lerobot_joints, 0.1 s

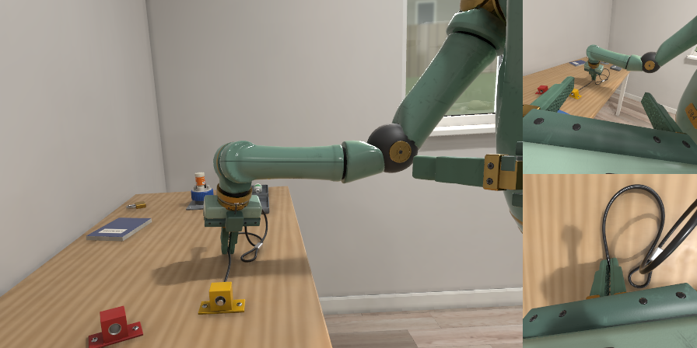R joints 34 5 6 63 13 -100 -69, 538 -376 872, 14 -34 -93, -99 -8 -12, 4. L joints -10 34 -13 131 112 -55 125, 313 75 1106, 27 -96 -8, -96 -26 -12, 110. Torso joints 447. Camera 560 398 1183, -13 -97 -20, -99 14 -6
{"right_j1.pos": 33.8, "right_j2.pos": 4.5, "right_j3.pos": 5.6, "right_j4.pos": 62.8, "right_j5.pos": 13.3, "right_j6.pos": -100.5, "right_j7.pos": -69.3, "right_grip.pos": 4, "left_j1.pos": -9.9, "left_j2.pos": 34.0, "left_j3.pos": -12.5, "left_j4.pos": 131.5, "left_j5.pos": 111.6, "left_j6.pos": -54.8, "left_j7.pos": 125.5, "left_grip.pos": 100, "t1.pos": 446.9}

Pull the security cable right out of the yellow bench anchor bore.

{"right_j1.pos": 33.7, "right_j2.pos": 4.6, "right_j3.pos": 5.7, "right_j4.pos": 62.9, "right_j5.pos": 13.3, "right_j6.pos": -100.6, "right_j7.pos": -69.3, "right_grip.pos": 0, "left_j1.pos": -9.8, "left_j2.pos": 34.0, "left_j3.pos": -12.6, "left_j4.pos": 131.5, "left_j5.pos": 111.6, "left_j6.pos": -54.8, "left_j7.pos": 125.5, "left_grip.pos": 100, "t1.pos": 446.9}
